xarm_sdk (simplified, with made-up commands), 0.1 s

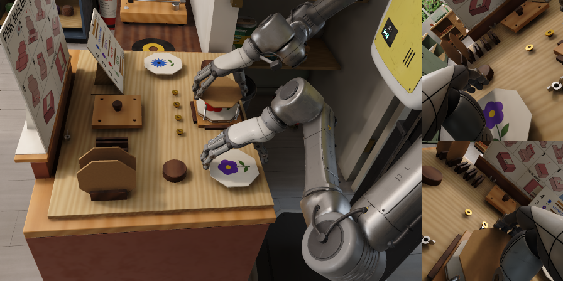R 460 -165 91, 5 -4 -100, 99 12 4, 104, tips 8 -17 129, 25 120 132, 7 119 132, -11 119 128. L 429 51 56, 0 0 -100, -99 -12 0, 104, tips 7 25 126, 25 -128 125, 7 -127 126, -11 -129 122. Base. Camera 581 695 735, -10 -72 -69, -99 2 11
right.set_servo_cartesian([460.0, -164.6, 91.4, 177.7, 2.5, 96.6])
right.set_gripper_position(850)
right.move_thumb(8.0, -17.2, 128.7)
right.move_index(25.3, 120.1, 131.5)
right.move_middle(6.8, 119.0, 131.6)
right.move_ring(-11.5, 119.1, 128.1)
left.set_servo_cartesian([428.5, 50.8, 56.2, 180.0, 0.1, -83.3])
left.set_gripper_position(850)
left.move_thumb(7.0, 24.7, 126.0)
left.move_index(25.0, -127.6, 125.3)
left.move_middle(6.5, -127.5, 126.0)
left.move_ring(-11.3, -128.5, 121.8)
base.move(0.0, 0.0, 0.0)

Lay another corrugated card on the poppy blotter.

right.set_servo_cartesian([461.0, -164.8, 85.5, 177.1, 1.6, 96.6])
right.move_thumb(5.0, -12.7, 129.7)
right.move_index(24.8, 115.1, 133.2)
right.move_middle(6.8, 116.0, 132.5)
right.move_ring(-11.2, 115.4, 129.2)
left.set_servo_cartesian([428.6, 50.8, 41.7, 180.2, 0.3, -83.6])
left.move_thumb(6.7, 26.0, 125.5)
left.move_middle(6.5, -127.5, 125.9)
left.move_ring(-11.3, -128.7, 122.0)
